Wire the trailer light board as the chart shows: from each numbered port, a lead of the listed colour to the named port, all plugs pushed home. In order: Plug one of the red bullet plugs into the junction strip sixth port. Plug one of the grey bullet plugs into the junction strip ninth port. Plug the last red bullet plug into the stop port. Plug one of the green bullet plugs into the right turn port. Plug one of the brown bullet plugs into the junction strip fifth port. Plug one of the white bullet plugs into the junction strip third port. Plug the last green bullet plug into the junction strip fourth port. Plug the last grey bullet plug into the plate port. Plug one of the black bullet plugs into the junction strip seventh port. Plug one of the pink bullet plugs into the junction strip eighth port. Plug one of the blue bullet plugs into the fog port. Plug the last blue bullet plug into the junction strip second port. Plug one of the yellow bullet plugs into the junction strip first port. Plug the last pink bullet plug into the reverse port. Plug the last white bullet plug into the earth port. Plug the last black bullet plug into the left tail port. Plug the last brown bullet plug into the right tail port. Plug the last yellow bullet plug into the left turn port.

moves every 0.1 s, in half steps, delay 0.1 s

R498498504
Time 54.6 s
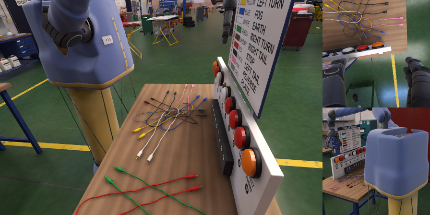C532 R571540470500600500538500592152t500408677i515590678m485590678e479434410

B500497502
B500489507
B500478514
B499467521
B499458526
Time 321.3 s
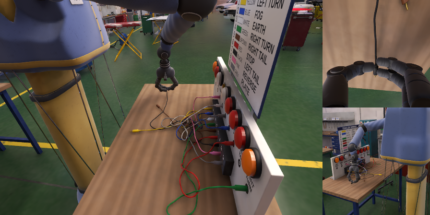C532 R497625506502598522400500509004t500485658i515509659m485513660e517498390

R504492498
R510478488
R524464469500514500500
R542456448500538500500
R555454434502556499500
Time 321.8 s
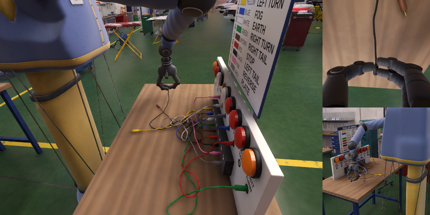C532 R501620501504598522401500517004t500485658i515509659m485513660e517495386

R558460430502568499500t500504498m500495498e483480430
R558466435502576499500t500505497i500498499e485480442
R557470438500576500500t500506497i500497499m500494497e488480452
R559472437500576500500m500493497e488482461
R562472438499576498500t500507496i500496498
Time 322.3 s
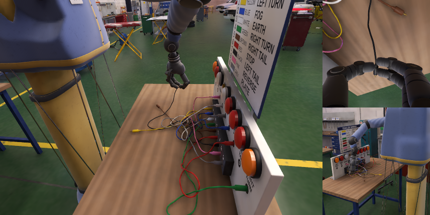C532 R519610481518597515437499578003t500485659i515508659m485513661e513488367

R564474437499578498500t500508496m500492496
R564476437499578498500i500496498
R566480437499574498500e496484488
R569482443498570496500e505460504
R567488451498556496500e507448510
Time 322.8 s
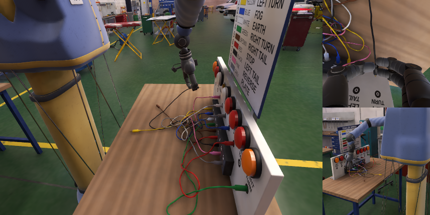C532 R535605465524597502494499600003t500485659i515508659m485513661e511485362

R555492464499532498500e502462499
R540498477500514500500
R525500487t500507496i500497499m500492497
R510502497t500505497i500499499m500494497
Rt500504498i500499500m500495498
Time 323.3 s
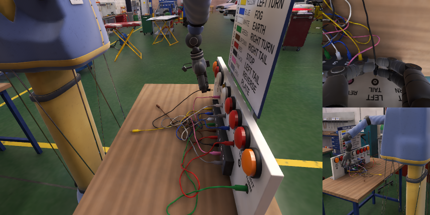C532 R547604457525597497516499599003t500485659i515508659m485513661e512478362

R498496505497498499500
hold
R497498504499500498500
R498498501
hold
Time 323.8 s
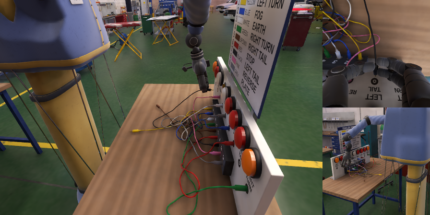C532 R547604457525597496516500599003t500485660i515508660m485513661e512478363

hold
hold
R504498500500502496500
R511496499498504492500
R515496499498502492500
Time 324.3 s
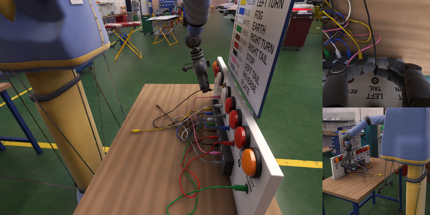C532 R548604456527596496517500599003t500485660i515508660m485513661e512478363

R516494500
R512496498
R509498500
R507500501
R508500502
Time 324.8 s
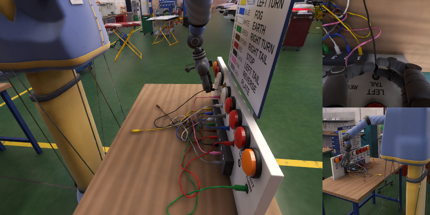C532 R552604456530595495517500598003t500485660i515508660m485513661e512478363

R507500501
R507498501t500505497i500498499m500494498
Rm500494497
Rm500494497
Rt500506497i500498499m500493497
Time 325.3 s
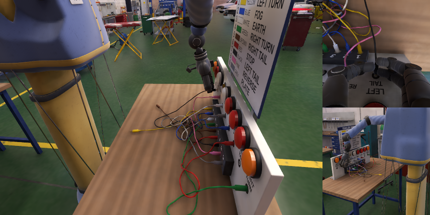C532 R554604456530595495517500599003t500485659i515508660m485513661e512478363

Rt500506496i500497498m500493496
Rt500509494i500495497m500491495
R501498502t500514491i500491495m500486493
R504496503t500520486i500486491m500481489
R504496503
R504498503t500521485i500487491m500480488
R505498502i500487492
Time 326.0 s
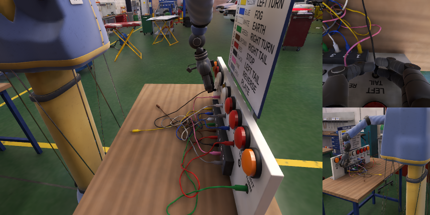C532 R554604456530595495517500599001t500486660i515506659m485513661e512478363

hold
R507498501
R510498502
R512498501
R516498500
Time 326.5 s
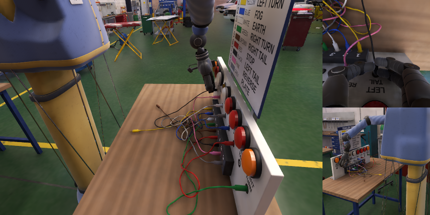C532 R555604455530595495517500599001t500486660i515504659m485513661e512478363

R520498499
R522498499
R518498500
Rt500522484m500480490
R512498501t500515489i500495496m500487493
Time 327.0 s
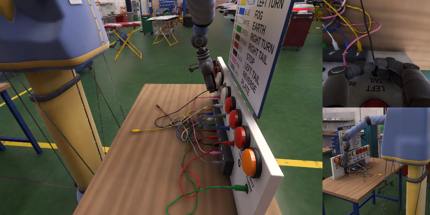C532 R556604455529595495517500598000t500486660i515504658m485513660e512478363

R507498501t500502496i500507500m500499497
R504500500t500493498i500516502m500507499
R503498501t500491499i500517503m500509500e499496498
R501496502i500516504m500509501
R496494505t500497500m500504501
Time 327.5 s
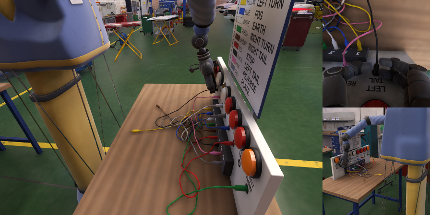C532 R557604455530595495517500598017t500479659i515518659m485519660e512478363

R484492504i500502501
R480486504i500498500m500499500
R478484505
R480482506
R487484505
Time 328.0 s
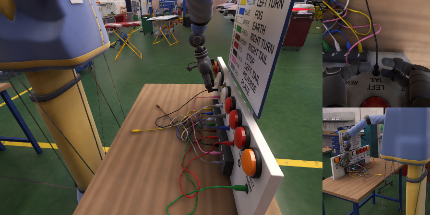C532 R553601456530595495517500599021t500477658i515521660m485521660e512476363

R491490505
R493494504
hold
hold
hold
R493496504
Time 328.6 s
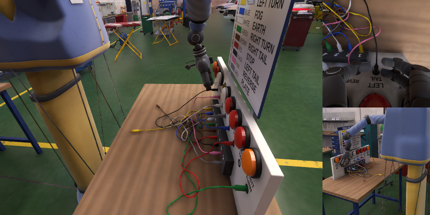C532 R552600456530595495517500599021t500477658i515521660m485521660e512475363

R485496506
R466496509500496500500
R446498513500488500500e498498492
R429502515499464503500
R424508515499440503500
